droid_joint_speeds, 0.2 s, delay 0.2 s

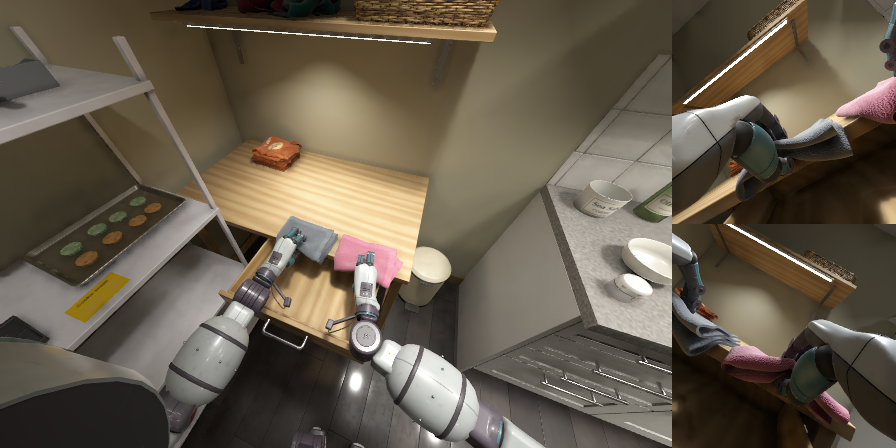R joints 26 30 -65 111 -67 -64 91, 570 8 835, 79 3 -61, 61 2 79, 14, tips 23 45 150, 30 78 153, 6 80 153. L joints -2 21 -4 110 -4 0 23, 615 252 836, 79 -13 -60, -59 12 -80, 22, tips 22 -38 153, 30 -79 154, 6 -82 154. Torso joints 532. Base. Head 12 48. Camera 152 16 1506, 66 14 -74, 21 -98 0

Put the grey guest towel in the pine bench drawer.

[-0.01, 0.00, -0.02, -0.02, -0.13, -0.01, 0.06, 1.00, 0.002, 0.015, -0.001, 0.003, -0.011, 0.000, 0.000, -0.007, 0.000, -0.01, -0.03, 0.02, -0.01, 0.00, 0.09, -0.01, 0.99, 0.000, -0.018, -0.005, 0.000, 0.014, -0.003, 0.000, 0.010, -0.003, 0.000, 0.000, 0.000, 0.00, 0.00, 0.00]
